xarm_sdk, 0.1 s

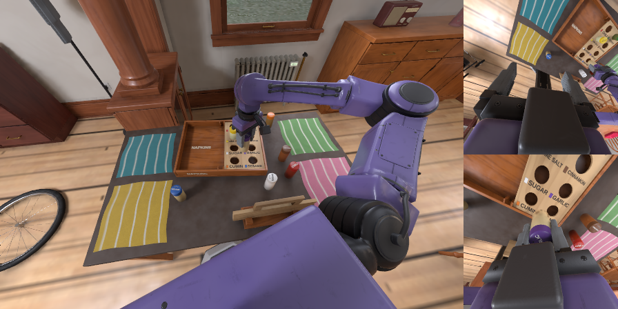R 440 -238 189, 0 1 -100, 26 -97 -1, 39. L 535 149 542, 0 0 -100, 0 -100 0, 94. Base. Head -25 55. Camera 115 -31 640, 52 -24 -82, -42 -91 0
right.set_servo_cartesian([439.6, -238.5, 189.5, -179.6, 0.1, 15.1])
right.set_gripper_position(357)
left.set_servo_cartesian([535.3, 148.9, 541.6, -180.0, -0.2, 0.0])
left.set_gripper_position(850)
base.move(0.0, 0.0, 0.0)
head.move(-25.1, 55.0)

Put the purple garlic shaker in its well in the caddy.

right.set_servo_cartesian([477.1, -295.2, 181.8, -180.3, 0.0, 14.6])
right.set_gripper_position(313)
left.set_servo_cartesian([535.4, 149.1, 541.4, -180.0, -0.1, 0.0])
base.move(0.1, 0.0, 0.0)
head.move(-25.0, 54.9)
